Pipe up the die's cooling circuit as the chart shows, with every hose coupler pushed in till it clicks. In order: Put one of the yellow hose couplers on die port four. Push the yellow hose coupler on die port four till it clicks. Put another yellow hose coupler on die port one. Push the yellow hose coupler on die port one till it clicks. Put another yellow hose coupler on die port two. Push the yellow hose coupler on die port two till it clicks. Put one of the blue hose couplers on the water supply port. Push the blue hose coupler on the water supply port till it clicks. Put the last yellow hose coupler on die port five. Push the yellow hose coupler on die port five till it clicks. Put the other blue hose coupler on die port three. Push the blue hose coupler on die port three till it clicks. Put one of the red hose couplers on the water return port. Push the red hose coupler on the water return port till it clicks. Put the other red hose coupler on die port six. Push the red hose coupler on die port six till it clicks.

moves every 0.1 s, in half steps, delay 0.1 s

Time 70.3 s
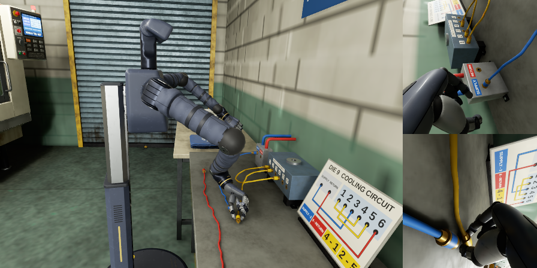C515 R548647471491571430599500487005t515532624i516561626m506543574r490540566l479539559e532559448 L570604641566573518473500596019t515477624i515429625m507456574r490459566l478461559e471520666

Rt503526489i505474488m500500497r500500497l501500497 L495498517
Rt503527489i505473488m500500497r500500497 L497500506500498500500
Rt503528489i505472487m500500497l501501498
Rt503528488m500500497r500500497l500500498
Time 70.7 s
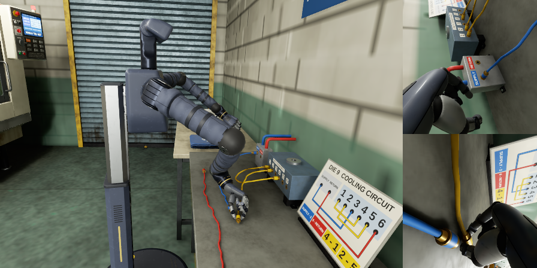C515 R547647471491571430599500487003t515534624i516560625m506544570r490540562l479539556e532559448 L569603646565572521468501595019t515477624i515429625m507456574r490459566l478460559e469520668

R500494500500496500500m500500497l500500498
R503474500500488500500
R507454501500480500500t502522491i504477490m500500497r500501497l500501498
R510444507503472500500t501514496i502484495m500500497
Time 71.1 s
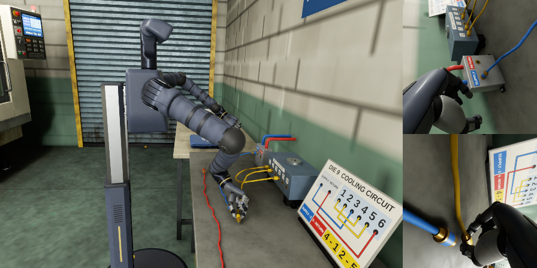C515 R548645471493571430600500491003t515534624i516560625m506544567r490540559l479540553e532557447 L569603646565573522468501595019t515477624i515429625m507456574r490459566l478460559e468520668

R512444514503466500500t501512496i502486495
R513446518500464500500m500501498r500501499l500501499
R513448521500462500500e486472462
R516450521500462500500e475480451
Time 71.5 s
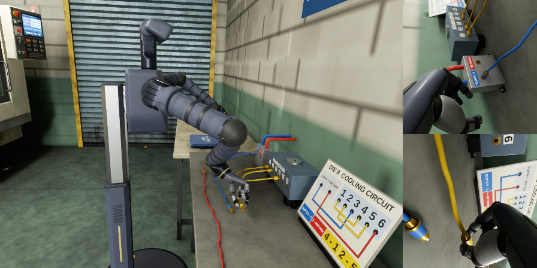C515 R551633474510572431599500514004t515533624i516560625m507544564r490541557l479541552e532548441 L569603645565572522468501595019t515477624i515429625m507456574r490459566l478460559e469520668

R516450521503462500500t502516495i503484494r499501499e470478450
R516452521503462500500t502520494i503481493e469476451
R518458522500462500500t502523492i504479491r500501499e472478460 L500500500
R523470528500462500500t503525490i505476489e482476472
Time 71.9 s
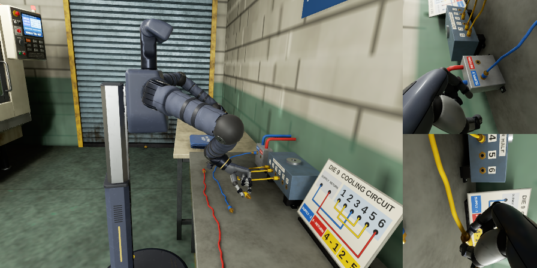C515 R555623479529572437591500542005t515533624i516560625m507545563r490542556l478541551e526544431 L569603645565572521468501595019t515477624i515429625m507456574r490459566l478460559e468520668

R529482533503462500500t503527488i505473487e487478479
R534492537503462500500t503529488i505472487e484492482
R535498539500462500500e488496486
R534500540500460500500t503528488e497490494
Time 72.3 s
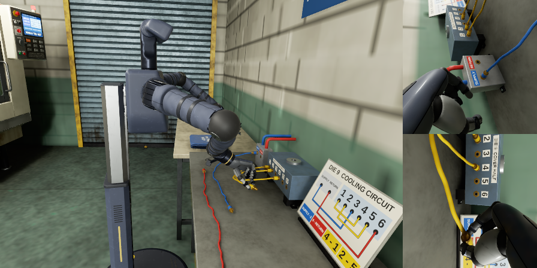C515 R562618486545573448576500565004t515534624i516560625m507545563r490543556l478541551e522540426 L569603646565573521468501595019t515477624i515429625m507456574r490459566l478460559e469520668

R536500540503460500500
R536500540501462501500
R536500540501462501500
R536500540501462501500
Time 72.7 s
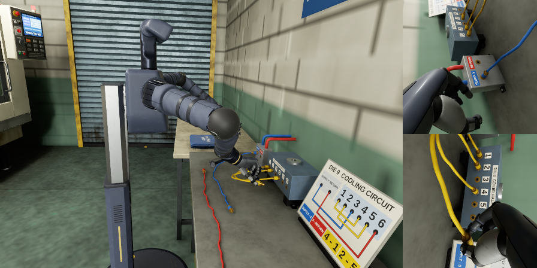C515 R569618494557573461557500582004t514534624i517560625m507545563r490543556l478541551e522538425 L569603646565572522468501595019t515477624i515429625m507456574r490459566l478460559e469520668

R536500540501462501500
R536500540501462501500t506528488
R536500540501462501500
R536500540501460501500e520486522
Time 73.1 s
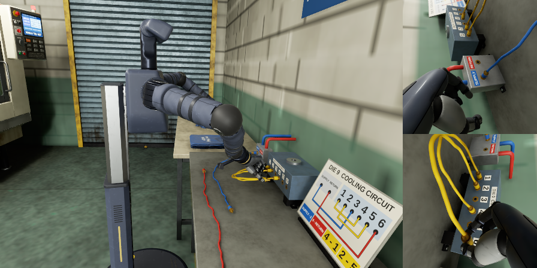C515 R578618504565573480528500596003t514534624i517560626m507545563r490543556l478541551e524536427 L569603646565572522468501595019t515477624i515429625m507456574r490459566l478460559e469520668

R541504539501462501500e523492528
R545514537501466501500e523506530
R545528531501472501500e521524531
R540538519503482500500e513540527
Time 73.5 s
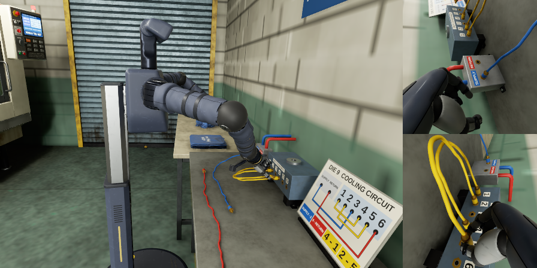C515 R587620513567574499501500600003t515534624i517560626m507545563r490543556l478541551e529534433 L569603646565572522468501595019t515477624i515429625m507456574r490459566l478460559e469520668

R533542509e506548522
R527532504500498500500e503538517
R520518502t506526489i503473488l500501500e505526515
R510508501t506524490i503476489e503512508
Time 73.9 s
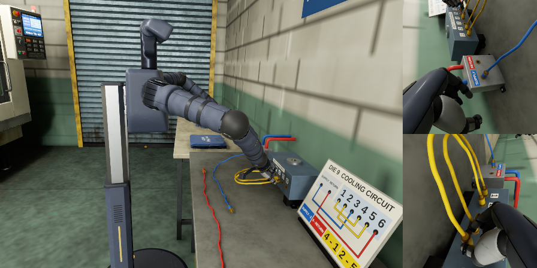C515 R595628516567574505493500600004t515534624i517560626m507545563r490543556l478541551e531542438 L569603646565572522468501595019t515477624i515429625m507456574r490459566l478460559e469520668

Rt505515495i501484494m500500499r499501499l500501499
Rt504512496i501487495
hold
Rt501513496l500499500
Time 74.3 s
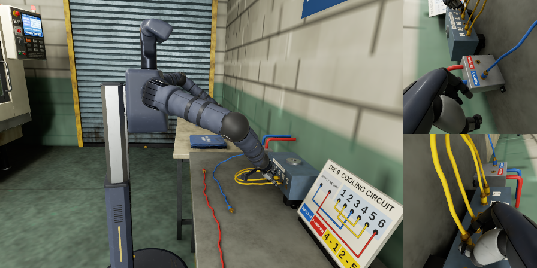C515 R597629517567574505493500600005t518533624i516560625m507545562r490543555l478542550e532544439 L569603646565573522468501595019t515477624i515429625m507456574r490459566l478460559e469520668

hold
R499498499
R494496497
R493494499
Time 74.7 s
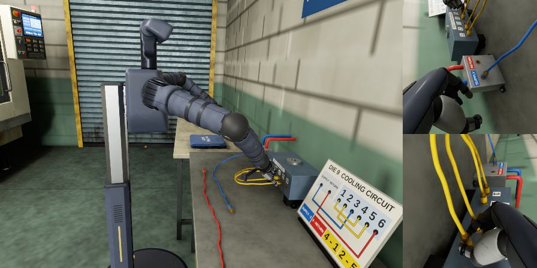C515 R596629516567574505493500600005t518532624i516560625m507545562r489543555l477542550e532544438 L569603646565573522468501595019t515477624i515429625m507456574r490459566l478460559e469520668

Rt500514496m500500501
hold
hold
hold
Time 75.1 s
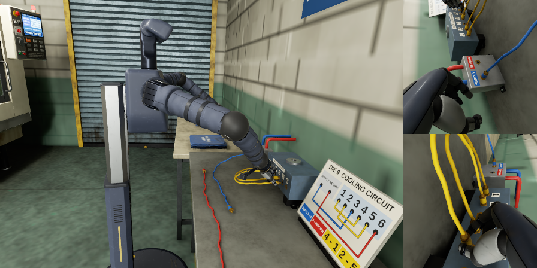C515 R596628516567574505493500600005t517532624i516560625m507545563r489543555l477542550e531543438 L569603646565572522468501595019t515477624i515429625m507456574r490459566l478460559e469520668

R504500504
R507498507
R507498507
R506500503
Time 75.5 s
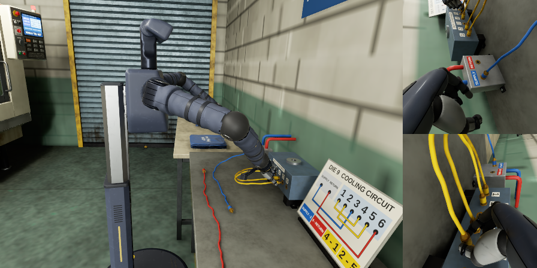C515 R596628517567574505493500600005t517532624i516560625m507545563r489543555l477542550e532543439 L569603646565572522468501595019t515477624i515429625m507456574r490459566l478460559e469520668

hold
R503500500t500514495r500500501
R504498501
R504498501
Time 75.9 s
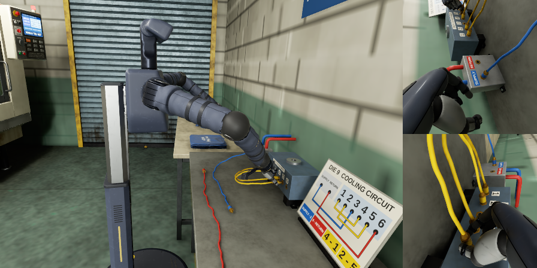C515 R597628517567574505493500600005t517532624i516560625m507545563r489543555l477542550e532543439 L569603646565573522468501595019t515477624i515429625m507456574r490459566l478460559e469520668

R506500500
R506500500
R506500500
R506498500
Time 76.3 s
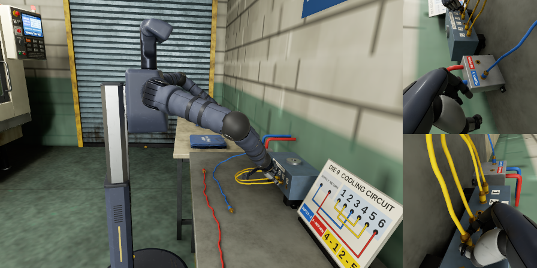C515 R599628517567574505493500600005t517532624i516560625m507545563r490543556l477542550e533543440 L569603646565572522468501595019t515477624i515429625m507456574r490459566l478460559e469520668

R506498500
R506500500
R507500501
R507500501
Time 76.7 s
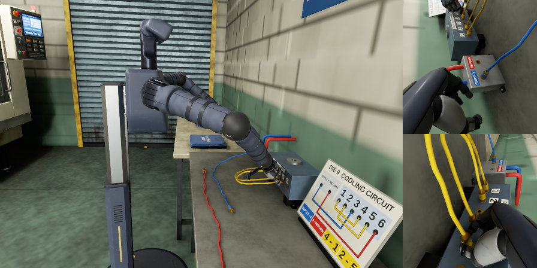C515 R600628517567574505493500600005t516532624i516560625m507545563r490543556l477542550e533543440 L569603646565572522468501595019t515477624i515429625m507456574r490459566l478460559e469520668

Rt500516495i502486495
Rt500519494i502484494
Rt500522493i503481493
Rt501525491i504478491
Rt501527489i504476489
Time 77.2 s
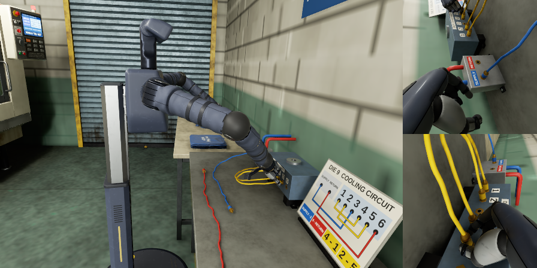C515 R600628517567574505493500600005t516532624i516559625m507545563r490543556l477542550e533543441 L569603646565572522468501595019t515477624i515429625m507456574r490459566l478460559e469520668

R507500501t500514496i501487496
Rt500499500i499500500
R507500501t500498500i499502500
Rt500497500i500503500
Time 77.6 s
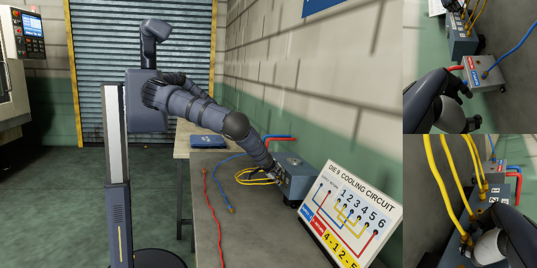C515 R600628517567574505493500600006t517531624i516560625m507545563r490543556l477542550e533544441 L568603645566572522468501595019t515477624i515429625m507456574r490459566l478460559e469520668

R503500500t500497500i500503500
R494500500i499502500
R482500496
R460498493t499499500i499501500m500498503r500498503l501498502
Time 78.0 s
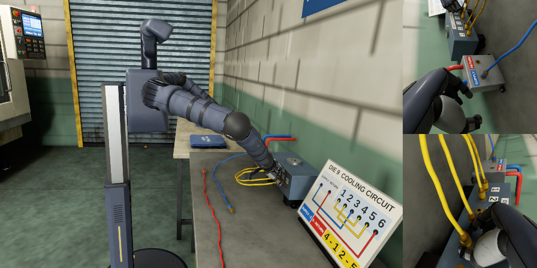C515 R601628517567574505493500600011t517528624i516563625m507545563r490543556l477542550e533543441 L569603646565573522468501595019t515477624i515429625m507456574r490459566l478460559e469520668

R457498493t498506500i500495500m500499511r501497510l501498509
R474500495t498506500l501498509
hold
R503500500t500503500
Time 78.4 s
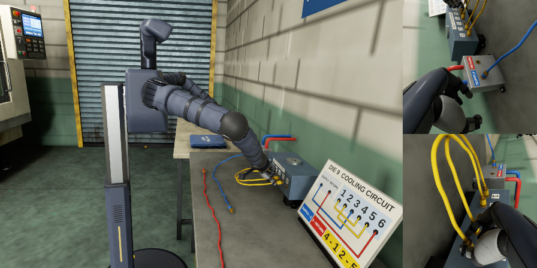C515 R594628516567574505493500600004t515533625i516560626m507543573r490540565l478539559e531543437 L569603646565572522468501595019t515477624i515429625m507456574r490459566l478460559e469520668

R506500500t501510497i502490497r500500499l501500500
R504500501t500503500i500498500r499500500
R507500501t501510497i502490497m500500499r500500499l500500499
R514500500t501519493i503482492m500500497r500500497l500500497
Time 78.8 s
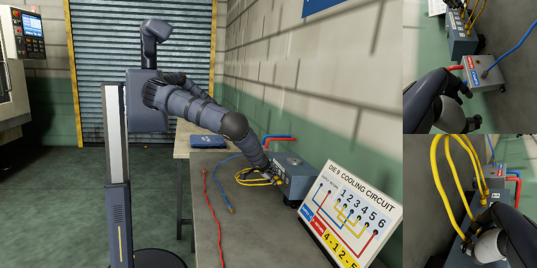C515 R595628516567574505493500600000t516536624i516556625m507544574r490540565l479539559e531543437 L569603646565573522468501595019t515477624i515429625m507456574r490459566l478460559e469520668

R520500499t502522491i504479490
R523502499t501518493i503482493m500500497r500500497
R528502499t501516494i503484494m500500497r500500497l501501498
R533502501t501515494i503485494m500500497l501501498
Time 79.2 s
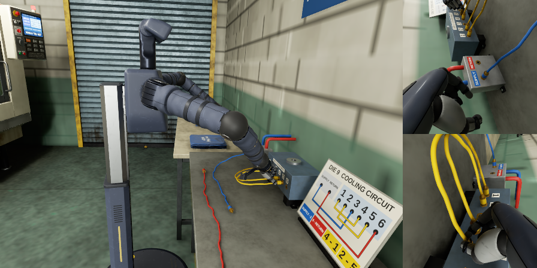C515 R596629517566575506492499600000t516537624i516556625m507544570r490540562l479539556e532543439 L568603645566572522468501595019t515477624i515429625m507456574r490459566l478460559e469520667

R534502499t501510497i502490497m500500497r500500497l501501498
Rt500509497i501492497m500500497r500500497l500500498
Rt500515495i501486495m500500497l500500498
Rt500517494i501484493m500500497r499501498l500500498
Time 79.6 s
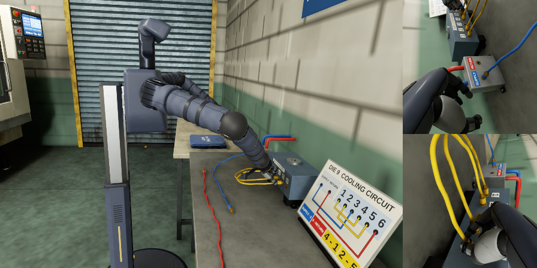C515 R596628517566575506492499600000t517537624i518555625m507544566r491540559l479540554e532543439 L568602645566572522468501595019t515477624i515429625m507456574r490459566l478460559e469520667

Rt500520493i502482492m500500497l500501498
R523502497t502520492i504482492m500501498
R504500496r500501499l500501499
R494500497t501517494i503485494r500501500
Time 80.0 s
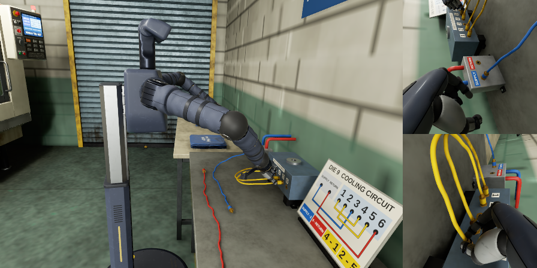C515 R596628517567574506492499600000t516537624i516555625m507545563r490541557l478541552e532543439 L568603646566572522468501595019t515477624i515429625m507456574r490459566l478460559e469520668

R494502497t500506498i501496498m500499504r500500503l501499502
R494492497t499494500i499508500m500497506r500499504l501498506
R491476497t499489501i498513501m500499506r500499508l501498507
R484454499t499487501i498513501
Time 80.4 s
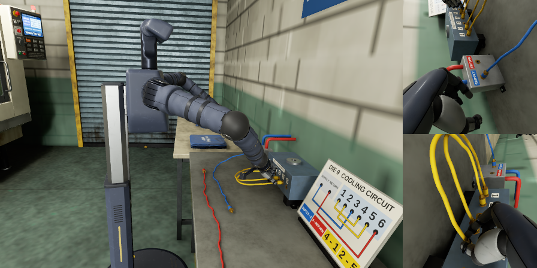C515 R595627516567574505493500600001t515535623i516558624m507543568r490541560l479539555e531542437 L569603646565573522468501595019t515477624i515429625m507456574r490459566l478460559e469520668

R477436498t500493501i499507501m499500502l500500503
R460430495500506500500t500495500i500505500m499500502r500500502
R439434489500514500500i500502500m500500502
R430454483500522500500m500500502
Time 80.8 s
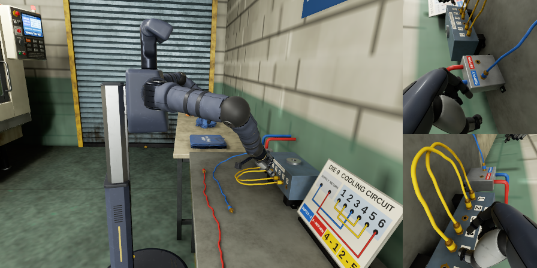C515 R588614516568574503496499600017t515524624i515570626m506543571r490540566l479539559e530531434 L569603646565573521468501595019t515477624i515429625m507456574r490459566l478460559e469520668

R439482480499530499500m500500502e474510470
R448504479499536499500m500500502e480534478
R453512477499538499500e488534489
R457512479499538499500e496532499
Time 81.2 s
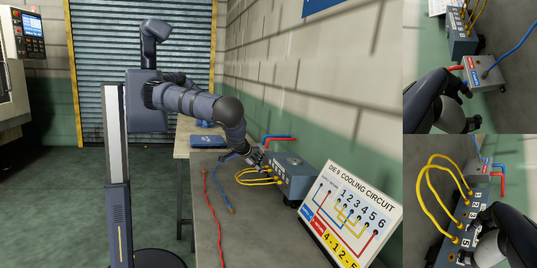C515 R575610511567573487519500598019t515523624i515571626m506543573r490540566l479539559e525530427 L569603645565572521468501595019t515477624i515429625m507456574r490459566l478460559e469520668

R457512481499538499500e503530506
R456512480499538499500e507530513
R454510479500538497500e510530518
R457510479500538497500e512534525
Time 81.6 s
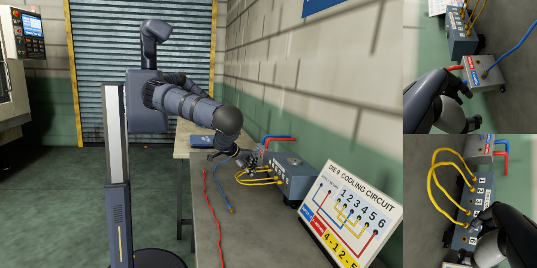C515 R565613506561573469545500589019t515523624i515571626m506543574r490540566l479539559e525536428 L569603646565572521468501595019t515477624i515429625m507456574r490459566l478460559e469520668

R457512479499538499500e516532529
R457514479497540500500
R457514479497540500500
R460516481499538499500
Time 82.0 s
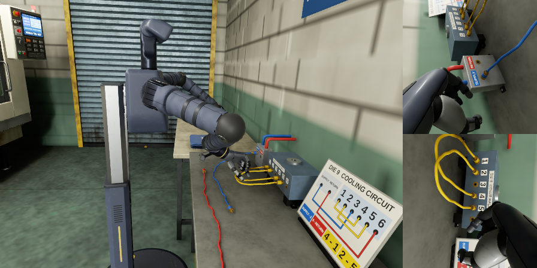C515 R555615500550572452569500572019t515523624i515571626m506543574r490540566l479539559e528543433 L569603646565573522468501595019t515477624i515429625m507456574r490459566l478460559e469520668

R463522481499538499500
R466528481496538499500
R467532482497538500500
R470536485497538500500e501548537
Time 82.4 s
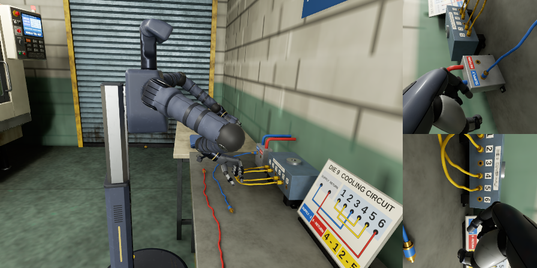C515 R547620496536571439586500551019t515523624i515571626m506543574r490540566l479539559e530553440 L569603646565572522468501595019t515477624i515429625m507456574r490459566l478460559e469520668

R473540485497538500500e500544535
R478544488499534499500e498540534
R486550492499530499500e497536533
R494550497497524500500e497534530
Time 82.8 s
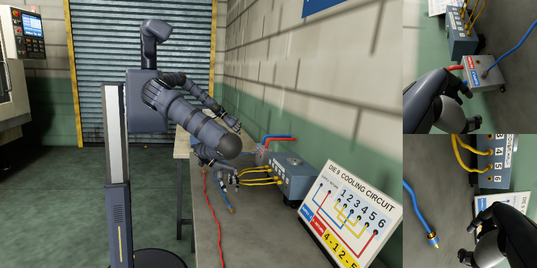C515 R541629493519570431597500526019t515523624i515571626m506543574r490540566l479539559e529563447 L569603646565572522468501595019t515477624i515429625m507456574r490459566l478460559e469520668

R500546500499518501500e494530524
R500534500500512500500e495520514
R500516500
hold
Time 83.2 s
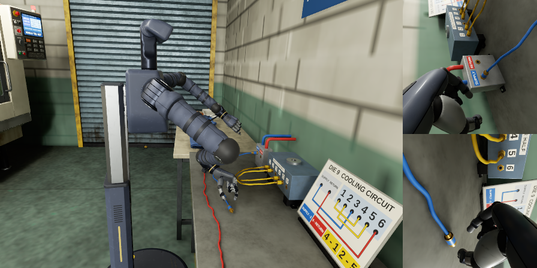C515 R540638493510570429599500514019t515523624i515571626m506543574r490540566l479539559e528569452 L569603646565573521468501595019t515477624i515429625m507456574r490459566l478460559e469520667

R500500500500500500500
hold
R501504496
R503516489501498501500
R501526484503498500500
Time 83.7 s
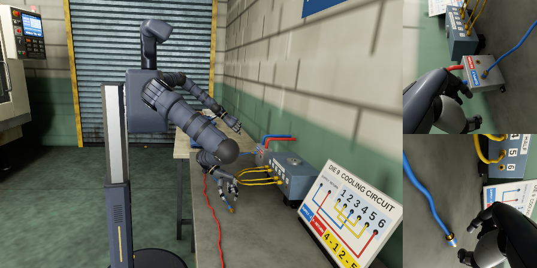C515 R541639492510570429599500514019t515523624i515571626m506543574r490540566l479539559e528569453 L569603646565573521468501595019t515477624i515429625m507456574r490459566l478460559e469520668

R501532484
R501532487t500503499i500495499
R501526493t501512498i502487497m500500499r500500498l500500499
R500518497t501504499i501495499m500500501r500500499l500500501
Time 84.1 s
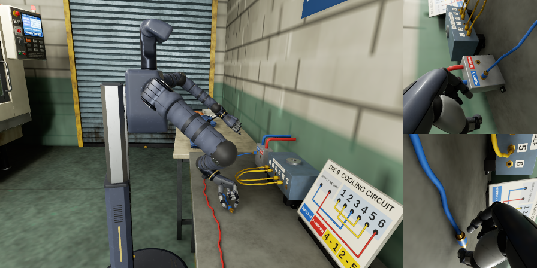C515 R541645489511570430599500515016t515524624i515568625m507543574r490540566l479539559e526571451 L569603646565572522468501595019t515477624i515429625m507456574r490459566l478460559e469520668

Rt501512497i501488497m500500498r500500498l500500498
Rt500495501i499506501m500500501r500500501l500500501
Ri499505502
Rt500504499i501496499m500501500r500500501l501500500
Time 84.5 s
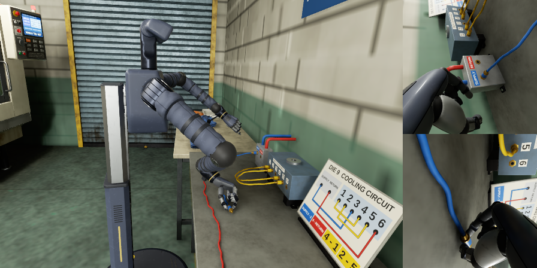C515 R541647489511570430599500515008t516530623i516563624m507543573r490540565l478539559e526572451 L569603646565572522468501595019t515477624i515429625m507456574r490459566l478460559e469520668

Rt502519495i503481494m500500497r500500497l501500497
Rt503528490i505472488
Rt500500501i499500500m500500501r500500501l500500501
Rt501510497i502490497m499500500r500501500l500501500
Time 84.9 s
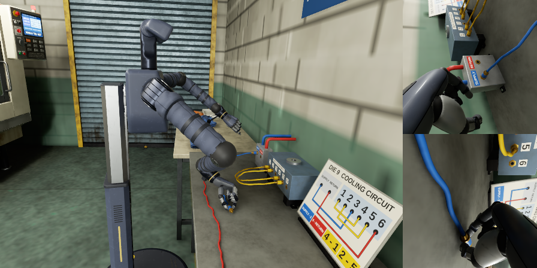C515 R541647489511570430599500515004t516533623i516560624m507543571r490540563l479539557e526571451 L569603646565573522468501595019t515477624i515429625m507456574r490459566l478460559e469520668

Rt502521492i504481492m500500497r500501498l500501498
Rt502525490i504477490m500500497r500500497
Rt502525490i503476490m500500497r500500497
R500500500501500501500i501476489m500500497r500500497l500501498
